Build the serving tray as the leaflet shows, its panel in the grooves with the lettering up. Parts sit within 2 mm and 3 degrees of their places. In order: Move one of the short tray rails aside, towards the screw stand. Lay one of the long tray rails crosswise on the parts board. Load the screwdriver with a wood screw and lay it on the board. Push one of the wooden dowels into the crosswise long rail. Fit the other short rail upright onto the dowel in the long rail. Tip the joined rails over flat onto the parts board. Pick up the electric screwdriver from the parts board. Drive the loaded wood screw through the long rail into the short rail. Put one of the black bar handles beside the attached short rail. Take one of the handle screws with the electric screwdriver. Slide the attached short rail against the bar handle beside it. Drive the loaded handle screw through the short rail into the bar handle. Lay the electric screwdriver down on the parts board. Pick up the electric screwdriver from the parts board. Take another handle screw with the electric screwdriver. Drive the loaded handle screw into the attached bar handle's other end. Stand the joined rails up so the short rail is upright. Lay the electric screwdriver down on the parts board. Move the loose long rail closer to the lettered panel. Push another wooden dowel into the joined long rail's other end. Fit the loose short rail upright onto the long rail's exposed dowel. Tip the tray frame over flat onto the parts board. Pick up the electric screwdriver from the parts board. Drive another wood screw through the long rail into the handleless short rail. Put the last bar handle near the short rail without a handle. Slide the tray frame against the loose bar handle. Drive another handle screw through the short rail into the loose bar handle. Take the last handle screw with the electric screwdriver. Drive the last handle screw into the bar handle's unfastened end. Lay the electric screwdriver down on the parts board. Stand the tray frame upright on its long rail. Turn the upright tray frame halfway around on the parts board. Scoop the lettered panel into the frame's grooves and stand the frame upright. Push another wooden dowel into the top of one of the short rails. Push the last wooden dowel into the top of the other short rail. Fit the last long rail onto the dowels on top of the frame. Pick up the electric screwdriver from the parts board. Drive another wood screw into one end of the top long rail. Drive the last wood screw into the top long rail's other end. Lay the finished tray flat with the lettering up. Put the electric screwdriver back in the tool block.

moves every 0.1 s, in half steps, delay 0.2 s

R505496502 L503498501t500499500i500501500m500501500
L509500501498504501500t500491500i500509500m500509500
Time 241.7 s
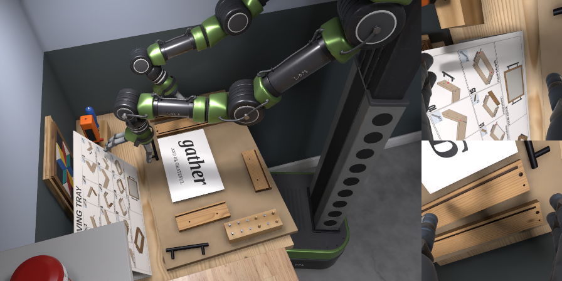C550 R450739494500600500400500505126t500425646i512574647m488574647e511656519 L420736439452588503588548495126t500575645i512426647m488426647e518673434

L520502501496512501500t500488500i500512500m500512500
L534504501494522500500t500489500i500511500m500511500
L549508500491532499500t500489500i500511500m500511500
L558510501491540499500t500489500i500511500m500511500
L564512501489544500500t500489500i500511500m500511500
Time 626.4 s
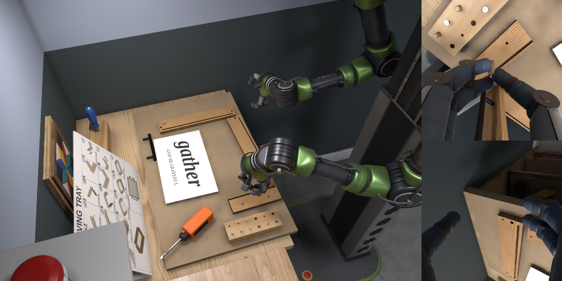C550 R533748519466582546522555419073t500454645i512544647m488544646e637690498 L523740403503600503415501552000t500509645i512491647m488496645e620704381

R502540499e502548499 L502542499e498550501
R502522499
hold
hold
hold
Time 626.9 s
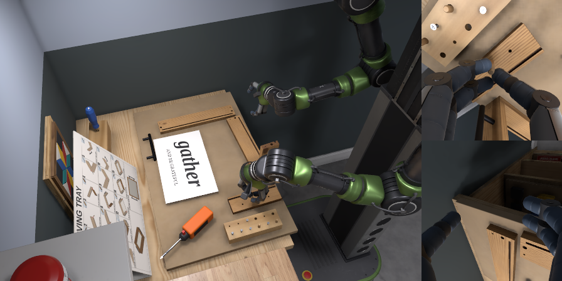C550 R533756519466582546522555419073t500454645i512544647m488544646e637699498 L523747402503600503415501552000t500509645i512491647m488496645e620712381

L493500522498504501500
L486500543498510501500
L473500573498518501500
L468500594500522500500
L464500613500526500500
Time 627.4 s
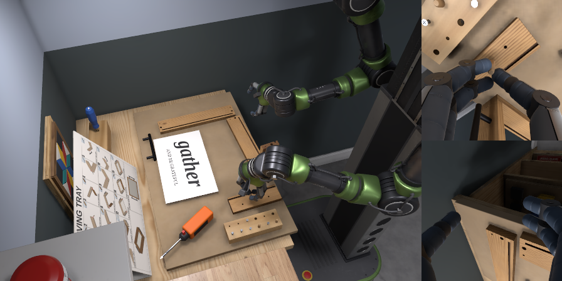C550 R533756519466582546522555419073t500454645i512544647m488544646e637699498 L521748408503600501417502556000t500509645i512491647m488496645e616712382

L463500622499526498500i500506498
L465500627499526498500t500495498i500506497m500501500
L470500630498526501500t500494498i500507497m500502500
L477500631498524501500t500494497i500508497m500503499
L483500631498524501500t500493497
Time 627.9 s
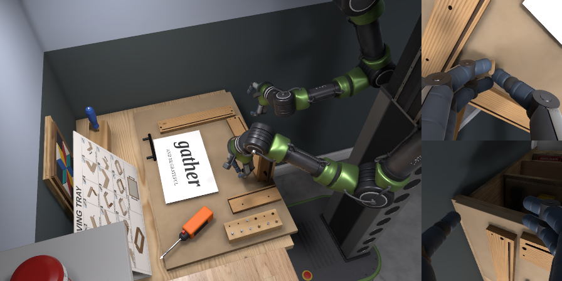C550 R533756519466582546522555419073t500454645i512544647m488544646e637699498 L513748435504600499430504572000t500508645i512491647m488496645e602710389

L489500631500522500500t500493497i500510496m500503499
L494500632500522500500
L501500633500522500500
L505498634498524501500t500493497
L511498632499524503500
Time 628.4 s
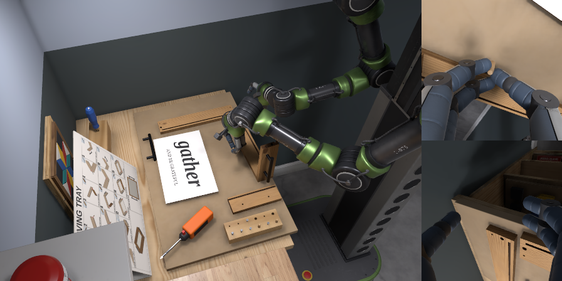C550 R533756519466582546522555419073t500454645i512544647m488544646e637699498 L510748462504600497443505582000t500507645i512491647m488498645e590705401

L513498631499526503500
L517500630501526502500
L517500630500528500500
L518500623500528500500
L518498610500526500500
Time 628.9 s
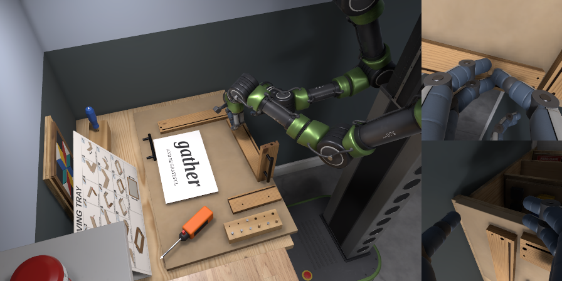C550 R533756519466582546522555419073t500454645i512544647m488544646e637699498 L512749487503600495457506590000t500507645i512491647m488498645e582696416

L516498588501522502500
L513498566501516502500
L510498539501510502500
hold
hold
